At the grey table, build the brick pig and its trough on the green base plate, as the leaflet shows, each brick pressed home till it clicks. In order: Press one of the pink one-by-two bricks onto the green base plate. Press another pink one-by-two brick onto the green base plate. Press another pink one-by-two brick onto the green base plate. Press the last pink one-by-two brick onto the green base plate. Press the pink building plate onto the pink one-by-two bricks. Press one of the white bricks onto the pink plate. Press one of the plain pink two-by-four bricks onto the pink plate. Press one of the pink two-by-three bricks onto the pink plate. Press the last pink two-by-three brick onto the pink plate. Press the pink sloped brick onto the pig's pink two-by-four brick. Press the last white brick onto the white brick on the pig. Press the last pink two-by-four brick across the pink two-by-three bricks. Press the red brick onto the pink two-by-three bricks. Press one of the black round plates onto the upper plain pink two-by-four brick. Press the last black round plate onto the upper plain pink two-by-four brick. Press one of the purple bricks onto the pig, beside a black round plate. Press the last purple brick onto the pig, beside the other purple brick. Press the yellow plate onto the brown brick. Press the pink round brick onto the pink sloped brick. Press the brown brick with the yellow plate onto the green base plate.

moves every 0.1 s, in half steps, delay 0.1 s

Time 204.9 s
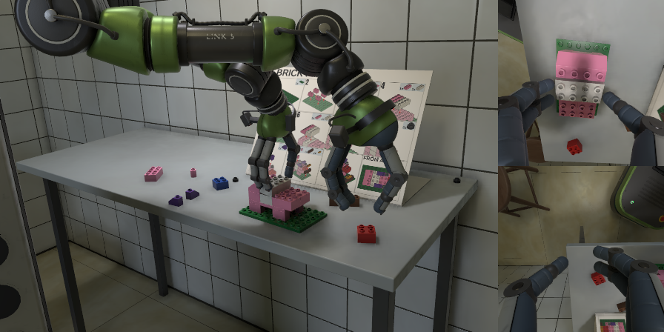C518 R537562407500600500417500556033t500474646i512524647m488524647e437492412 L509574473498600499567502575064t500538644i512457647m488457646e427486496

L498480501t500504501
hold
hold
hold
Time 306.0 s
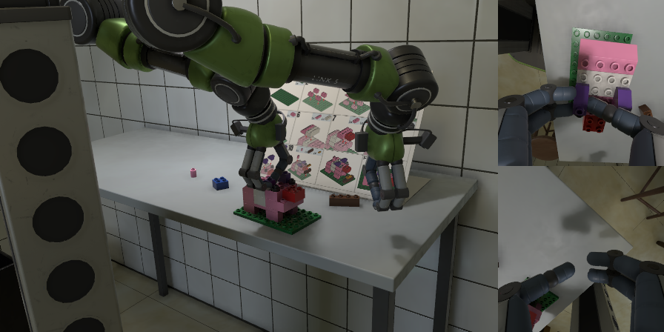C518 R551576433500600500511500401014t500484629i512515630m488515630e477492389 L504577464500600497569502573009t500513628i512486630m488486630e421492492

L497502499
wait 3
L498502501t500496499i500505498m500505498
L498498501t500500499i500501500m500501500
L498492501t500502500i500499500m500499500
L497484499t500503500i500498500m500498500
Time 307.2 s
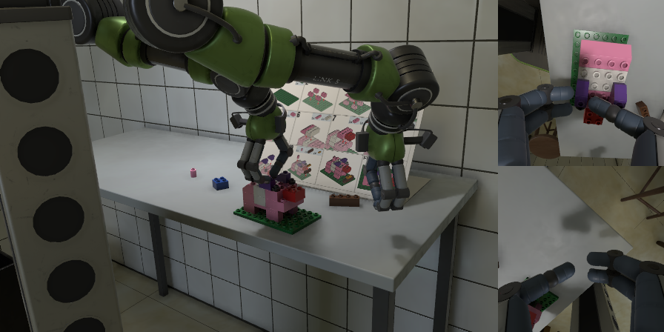C518 R552576433500600500511500401014t500484629i512515630m488515630e477492389 L504573464499600497569503573017t500518628i512483630m488483630e420492492

L500480500t500502501i500499501
L500488500
hold
hold
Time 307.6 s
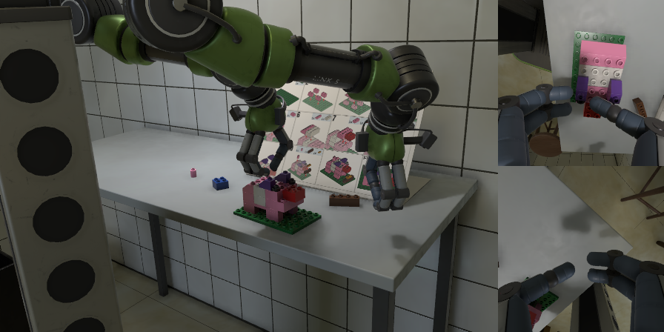C518 R552576433500600500511500401014t500484629i512515630m488515630e477492389 L504570464499600497569503573020t500519629i512482630m488482630e419492493

hold
L494500496493500508500
L488502493483500517500
L484502490476502524500
L484504490474502525500
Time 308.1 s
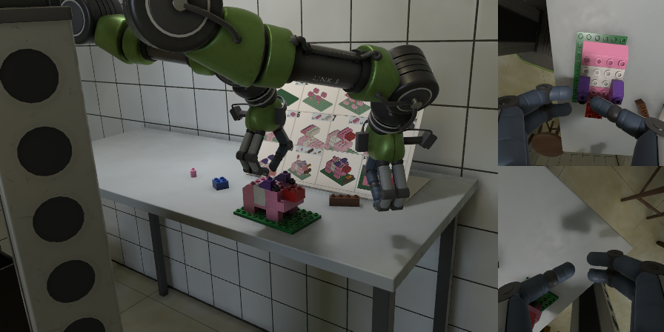C518 R552576433500600500511500401014t500484629i512515630m488515630e477492389 L504570464496600494568508573020t500519629i512482631m488482630e419492492

L488506493482502517500
L491512495
L495516498495500504500
L497518499
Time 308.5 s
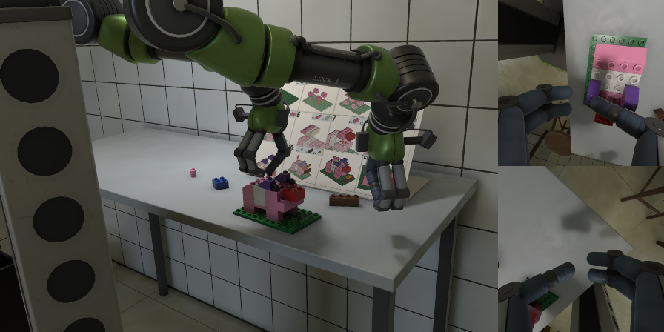C518 R552576433500600500511500401014t500484629i512515630m488515630e477492389 L501571462485597483567523570020t500519629i512482631m488482630e420492491

L496520500
L495520498
Lt500504504
L492516497501500502500t500506505
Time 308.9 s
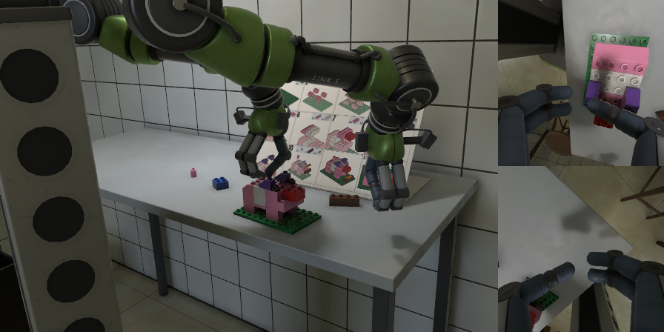C518 R552576433500600500511500401014t500484629i512515630m488515630e477492389 L502572462485597482567524570016t500516626i512482631m488482630e421492490

Lt500508507
L492514497t500509507
L493510499t500510508
L493504499t500511509
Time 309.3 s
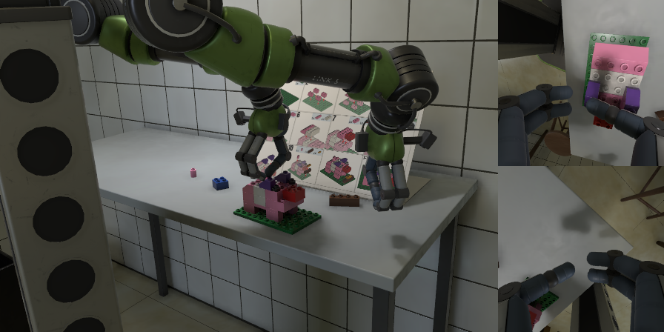C518 R552576433500600500511500401014t500484629i512515630m488515630e477492389 L502572462485597482567523570015t500515625i512482631m488482630e421492490

L493496499t500512509
L493492499t500512508
L496494500t500511507
Lt500510505
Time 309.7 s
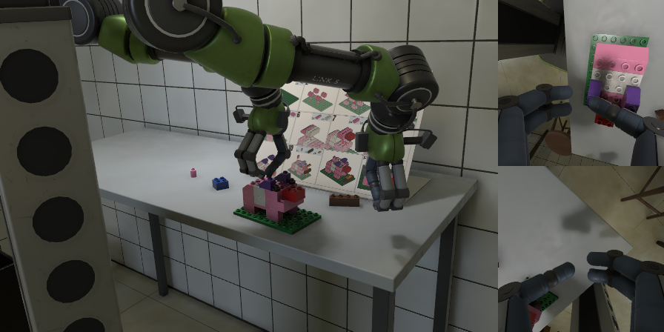C518 R552576433500600500511500401014t500484629i512515630m488515630e477492389 L502571462485597482567523570019t500519630i512482631m488482630e421492491

hold
hold
Lt500507502
Lt500505502
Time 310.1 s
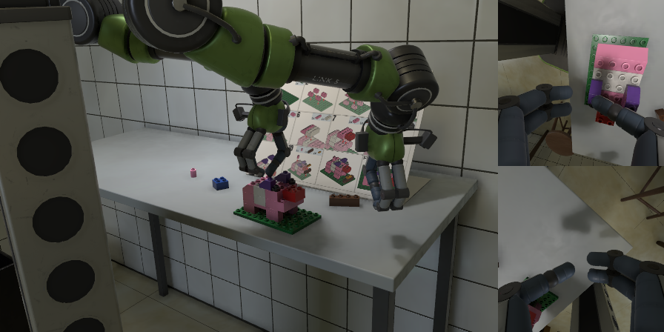C518 R552576433500600500511500401014t500484629i512515630m488515630e477492389 L501570462484597482567524570023t500522632i512482631m488482630e421492491

Lt500495497
Lt500493496
Lt500493496
R499500498500502500500 L497498499t500501498i500495500m500495501
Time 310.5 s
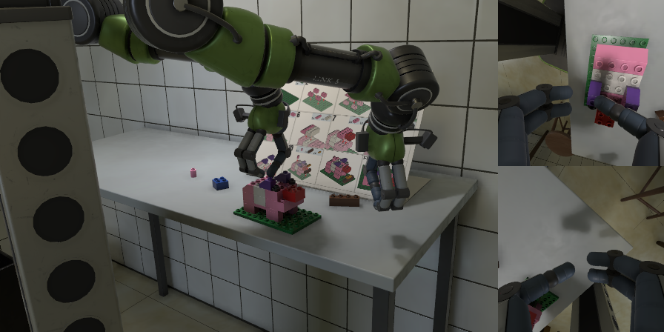C518 R552576433500600500511500401014t500484629i512515630m488515630e477492389 L501571462484597482567524570024t500523632i512482631m488482630e421492491

R503500492500504500500 L498488501t500511499i500487500m500487501
R507500481500508500500 L499476507500498500500i500488500
R516498459500516500500 L507474539503486501500
R524498438500526500500 L513476575504472505500t500502500
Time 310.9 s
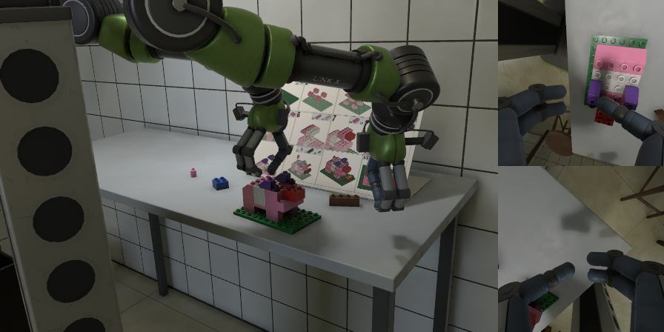C518 R552576432499600500509500400014t500484629i512515630m488515630e477492389 L501569462484597482567524570039t500529630i512473631m488473631e420492491

R532498423499534498500 L517478620508456507500
R533500420499536498500 L513478651510444511500
R528500434499530498500 L501476672512436512500
R519500451500520500500 L483476680513432514500
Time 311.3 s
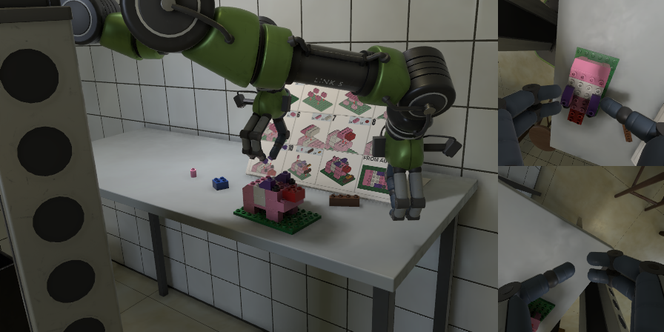C518 R557576422500600500493500400014t500484629i512515630m488515630e476492391 L504565478484597482551524583045t500532630i512469631m488469631e420492489

L463476681513430514500
R503498488 L444478677514430511500
L430478670517430508500
L423480660522432499500
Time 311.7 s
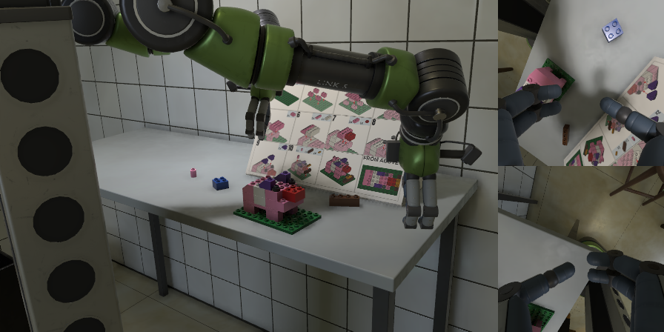C518 R560576416500600501484501401014t500484629i512515630m488515630e476492392 L500562506484597481515521597045t500531630i512469631m488469631e422492485

R499500498 L429482631532434478500
L440486599541436461500
L455490565541428456500
L469492541534416460500
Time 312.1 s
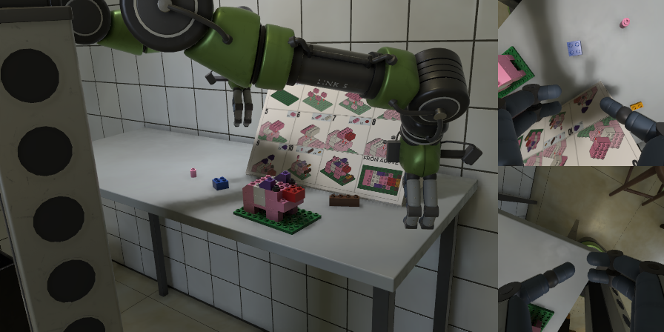C518 R560577416500600500484500401014t500484629i512515630m488515630e476492392 L489559529497600490479509597045t500531630i512469631m488469631e417491480

L479494530521406466500
L483496526512400468500
L485498525502398471500
L486498522496396473500
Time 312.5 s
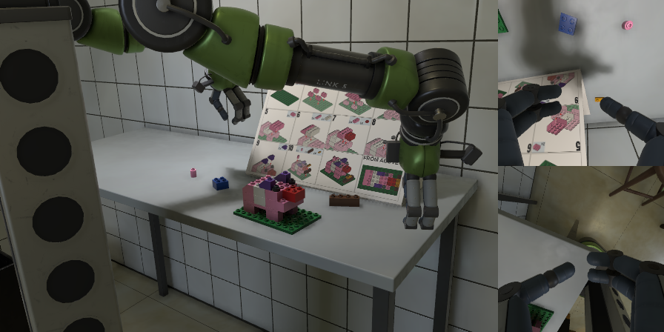C518 R560576415500600500484500401014t500484629i512515630m488515630e476492392 L485558535518598510437504577045t500531630i512469631m488469631e411490477

L486498522490396474500
R497498499 L488496521488396475500
L487496519484396475500
L487496519482398475500
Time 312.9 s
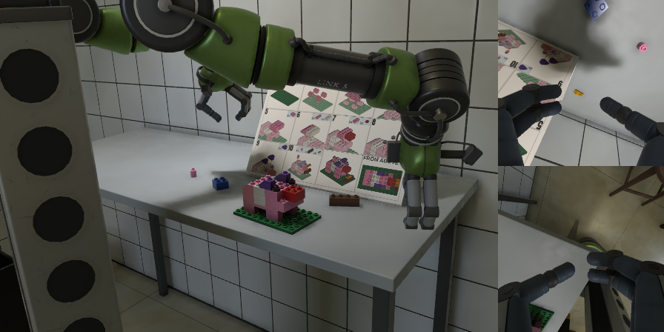C518 R560577415500600500484500401014t500484629i512515630m488515630e476492392 L483558539525595519406518530045t500531630i512469631m488469631e414491476

L487496519479398474500
L487498519477398475500
L489498519476398473500
L489498519476398473500
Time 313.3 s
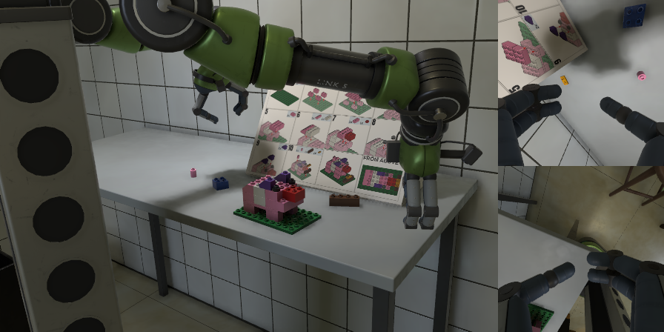C518 R560576415500600500484500401014t500484629i512515630m488515630e476492392 L481558542526594524409532473045t500531630i512469631m488469631e419491477

L489498519476400472500
L489498519476400472500
L489498519476400472500
L491498518476400472500
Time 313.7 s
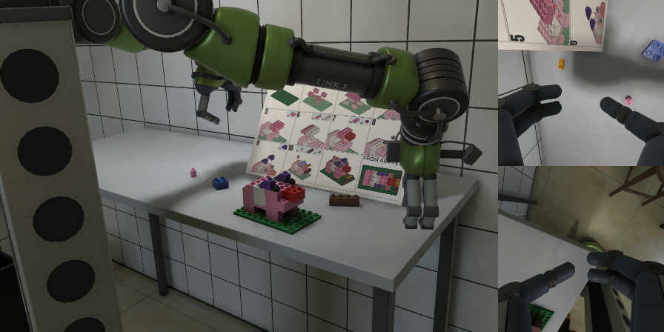C518 R560576415500600500484500401014t500484629i512515630m488515630e476492392 L480557546527593526444537426045t500531630i512469631m488469631e422492476

L491498518473400471500
L491500518473400471500
L491500519473400471500
L491500519471400472500
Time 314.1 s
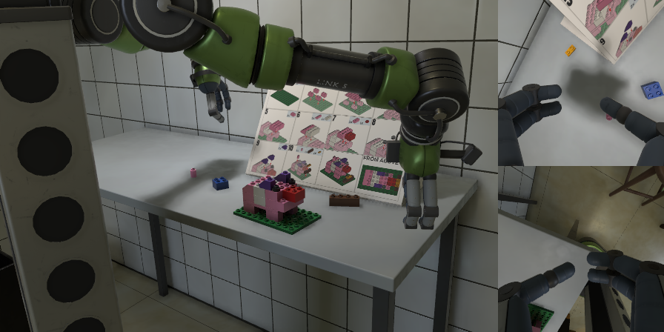C518 R560576415500600500484500401014t500484629i512515630m488515630e476492392 L479557549526592528498529404045t500531630i512469631m488469631e424492475

L493500519470400474500
L494502520470400474500
L494502520469400477500
L494504520468400480500
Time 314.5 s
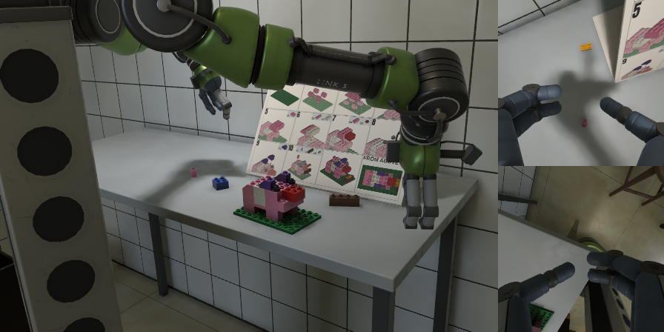C518 R560576415500600500484500401014t500484629i512515630m488515630e476492392 L478558552524593527553511416045t500531630i512469631m488469631e425491472

L497504521466400483500
L497504521463400487500
L499506522463400491500
L499506522462400494500
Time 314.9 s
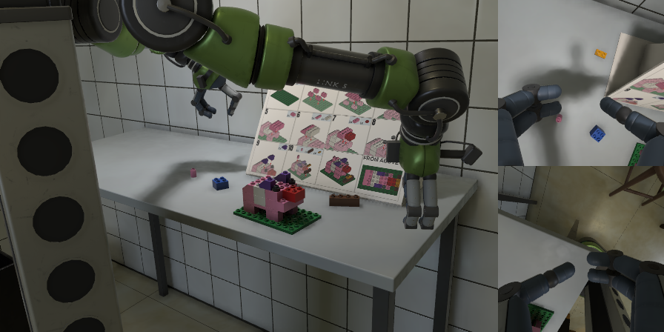C518 R560576415500600500484500401014t500484629i512515630m488515630e476492392 L477558556520595522590491457045t500531630i512469631m488469631e425491470

L502508523462400498500
L504510522461400503500
L508512523463400506500
L511514524467398509500
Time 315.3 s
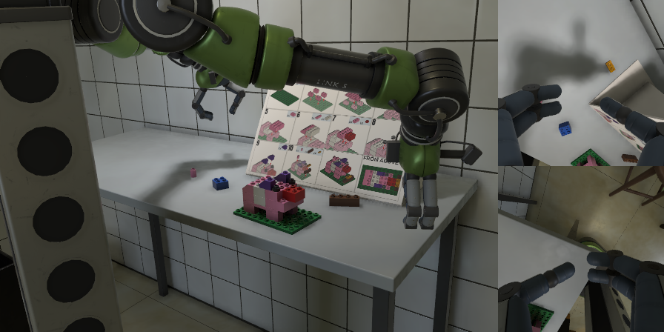C518 R560576415500600500484500401014t500484629i512515630m488515630e476492392 L477560559512599510598487513045t500531630i512469631m488469631e425491472

L517520527470400512500
L525532530475408512500
L553558537483438510500
L580586538490474507500
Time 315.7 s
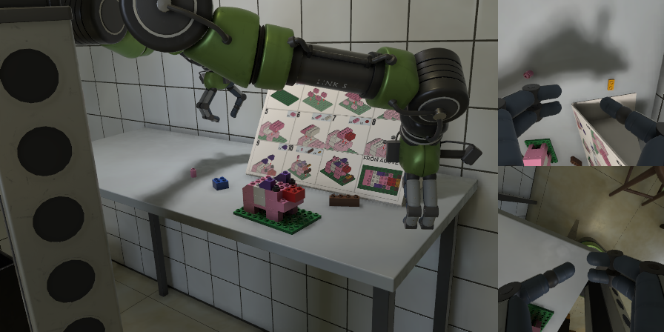C518 R560576415500600500484500401014t500484629i512515630m488515630e476492392 L479563563505600496577499564045t500531630i512469631m488469631e426492478

L592598532496500502500
L591592524499510498500
L569570514501510497500
L547548507501508497500
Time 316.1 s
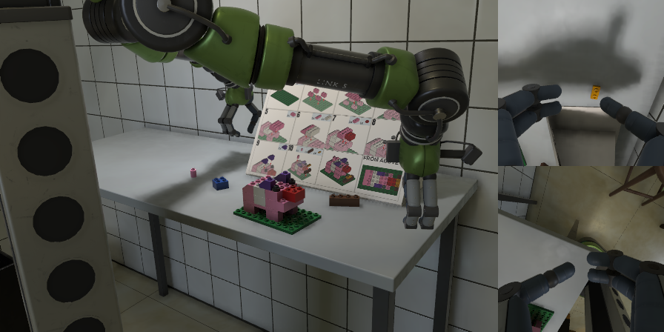C518 R560576416500600500484500401014t500484629i512515630m488515630e476492392 L492578569502600491570504571045t500531630i512469631m488469631e434492493

L525526502
hold
hold
hold
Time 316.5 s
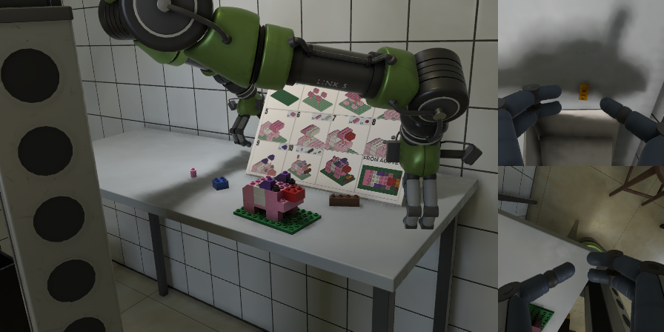C518 R560576415500600500484500401014t500484629i512515630m488515630e476492392 L498584570503600492573504568045t500531630i512469631m488469631e439491499

hold
L505504496t500494500i500505500m500506500
L509512491
L517524485i500505500
L520536482t500494500i500505500m500506500
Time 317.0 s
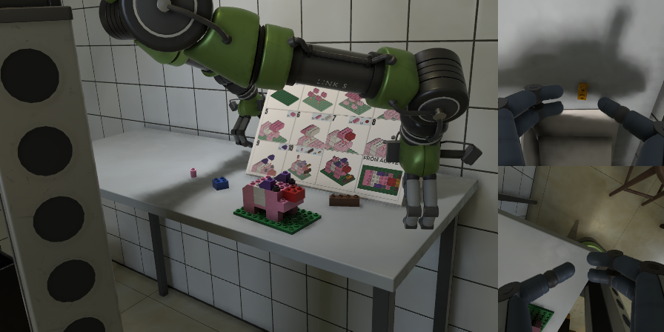C518 R560576415500600500484500401014t500484629i512515630m488515630e476492392 L499585570503600492573503568037t500527630i512472631m488473631e439491499

L517540485t500495500i500505500m500506500
L510540489t500494500i500505500m500506500
L505532496t500494500i500505500m500506500
L500526496t500495500i500505500m500506500
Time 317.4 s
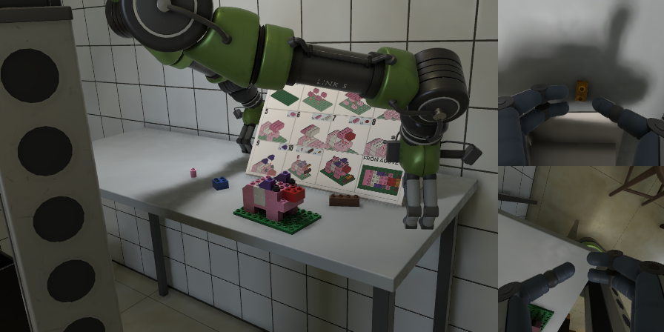C518 R560576415500600500484500401014t500484629i512515630m488515630e476492392 L502591568503600492573503568025t500521630i512478631m488480631e442491502

L497516499t500494500i500505500m500506500
Lt500495500i500505500m500506500
Lt500495500i500505500m500506500
Lt500494500i500505500m500506500
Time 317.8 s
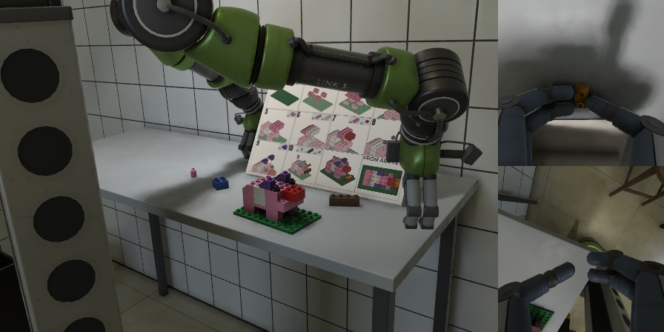C518 R560576415500600500484500401014t500484629i512515630m488515630e476492392 L502594567503600492573503568012t500514630i512484631m488486631e443490503

Lt500499500i500505500m500501499
L499500498i500505500
Lt500497498i500502499m500504498
Lt500493496i500504497m500506497
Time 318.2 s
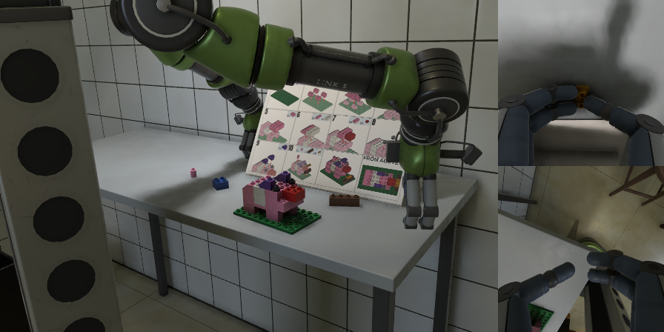C518 R560576415500600500484500401014t500484629i512515630m488515630e476492392 L502594567503600492573503568007t500512630i512488631m488488631e443490503

Lt500490494i500506496m500509496
Lt500490494i500507496m500510495
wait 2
L496490500500508500500
L489474501501518497500
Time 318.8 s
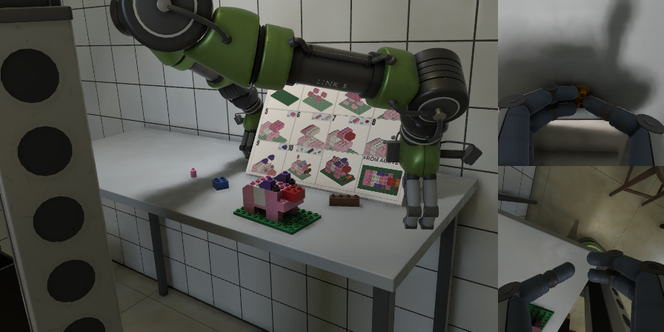C518 R560576415500600500484500401014t500484629i512515630m488515630e476492392 L502594567503600492573503568006t500511629i512488631m488488631e443490503

L468450508502538495500
L449428513502558490500t500493496
L435412513503578488500
L432402505504592485500
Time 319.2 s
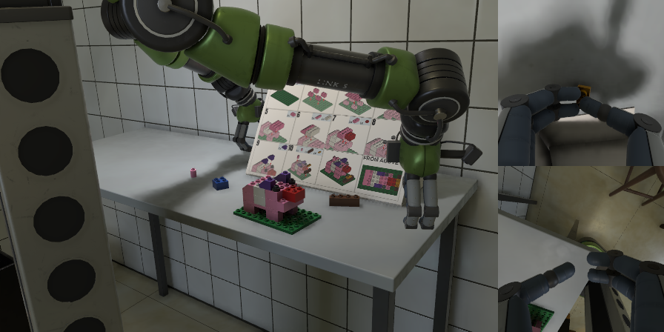C518 R560576415500600500484500401014t500484629i512515630m488515630e476492392 L497587569504600492586501551000t500507627i512491630m488491630e439491500

L440406490506600484500i500505497
L451414475507602486500
L468430455509602487500
L484444441509602487500
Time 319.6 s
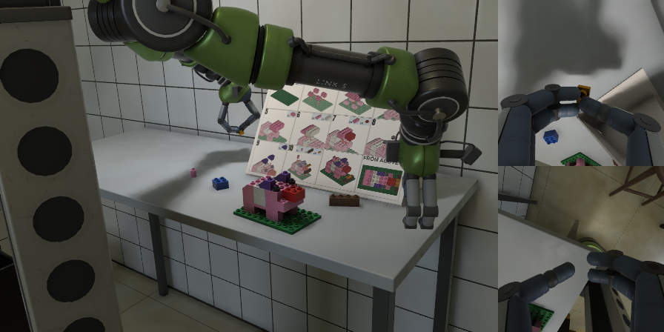C518 R560576415500600500484500401014t500484629i512515630m488515630e476492392 L488572567508599492600492500000t500507627i512491630m488491630e434492496

L497462433509602487500
L507472430512600488500
L514484431517600485500
L517490432521598484500
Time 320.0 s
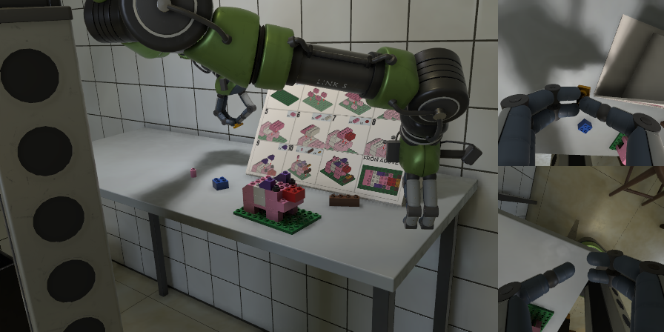C518 R560576415500600500484500401014t500484629i512515630m488515630e476492392 L488566557511599494584488447000t500507627i512491630m488491630e433492493

L518496434526596481500
L519496436528596480500
L519498436531596481500
L519498438532596483500
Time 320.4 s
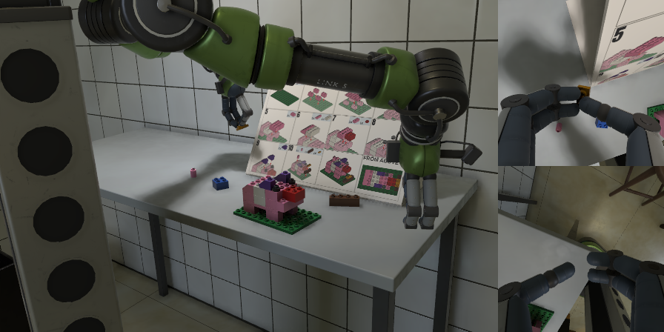C518 R560576415500600500484500401014t500484629i512515630m488515630e476492392 L491565547519598501543493410000t500507627i512491630m488491630e432493489

L522498439531596486500
L522498439528596489500
L522496439528596494500
L521498437529598495500
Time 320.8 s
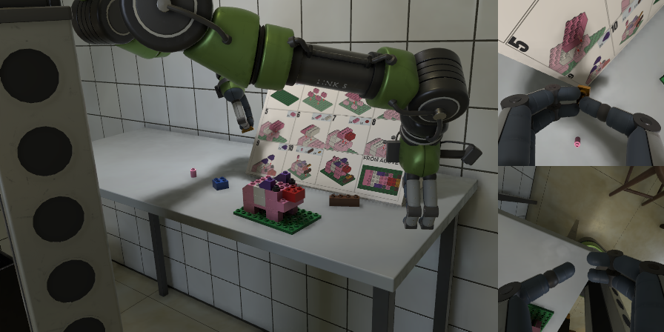C518 R560576415500600500484500401014t500484629i512515630m488515630e476492392 L495565537529596505492508401000t500507627i512491630m488491630e429493485

L521498437528598498500
L521498437528598498500
L522496439529598500500
L522496439529598500500
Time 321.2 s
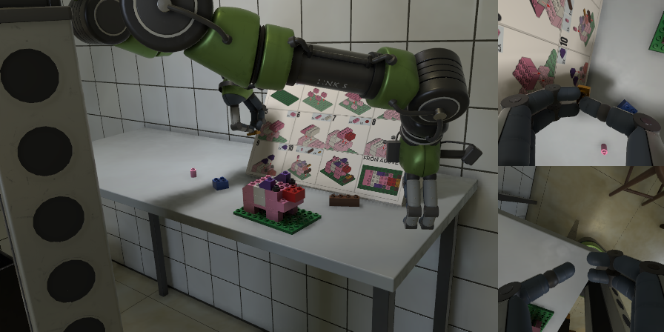C518 R560576415500600500484500401014t500484629i512515630m488515630e476492392 L499565527532595504442523422000t500507627i512491630m488491630e427492484

L521496437529598500500
L521498437529598500500
L521498437529596500500
L521498437529596500500
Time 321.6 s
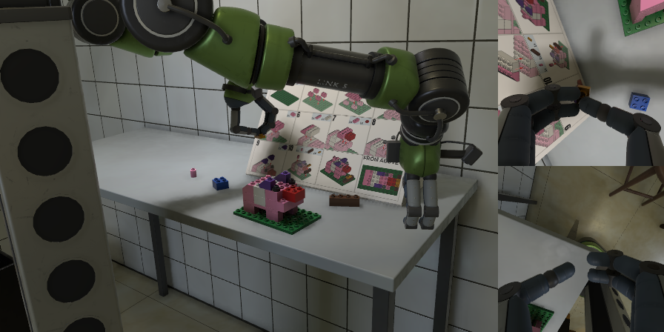C518 R560576415500600500484500401014t500484629i512515630m488515630e476492392 L503564518534594502411532468000t500507627i512491630m488491630e424492484

L523496436528598502500
L525496435527598505500
L524496433524598509500
L526496433522598509500
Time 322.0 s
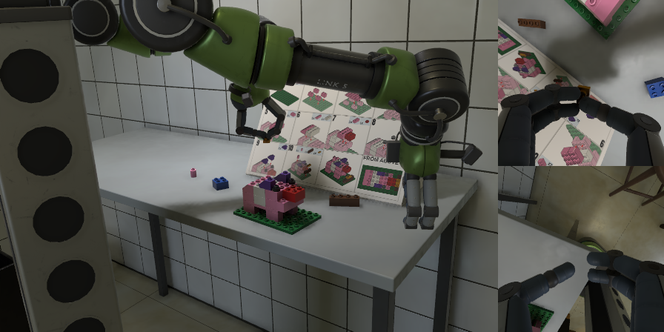C518 R560576415500600500484500401014t500484629i512515630m488515630e476492392 L507564507532595498408531523000t500507627i512491630m488491630e422492485

L526496433521598512500
L528496432520598515500
L527496430520598515500
L528498427518598514500
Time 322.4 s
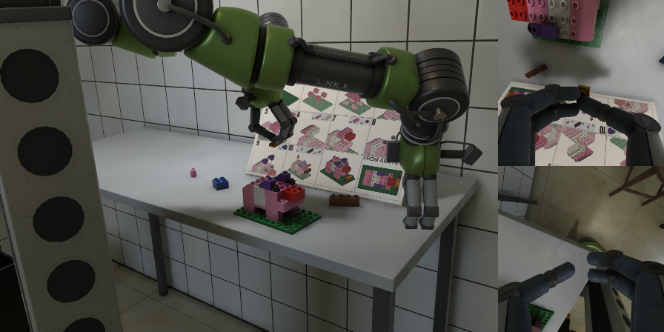C518 R560576415500600500484500401014t500484629i512515630m488515630e476492392 L511564497522597495432519571000t500507627i512491630m488491630e425492487

L529498425517600508500
L530498422515600504500
L530496418516600501500
L533498414514598498500
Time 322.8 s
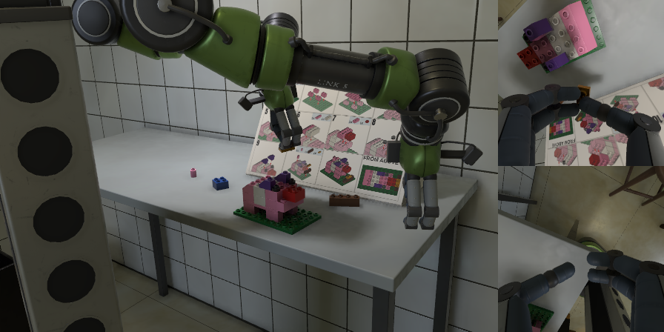C518 R560577415500600500484500401014t500484629i512515630m488515630e476492392 L516564485514599494480509598000t500507627i512491630m488491630e428493487

L542502405513592499500
L556514403510578498500
L582538426507550501500
L600566460504520503500
